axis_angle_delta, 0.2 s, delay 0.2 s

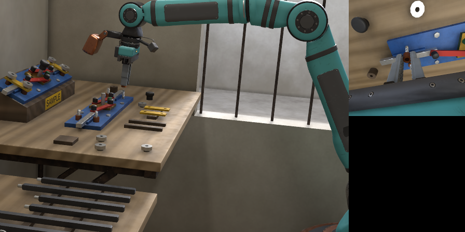R 890 31 73, 9 1 -100, -11 99 0, 16. Camera 250 1839 447, 24 -94 -24, -96 -26 7

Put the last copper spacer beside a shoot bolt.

position: 0.1 0.0 -2.3; gripper: 0.0
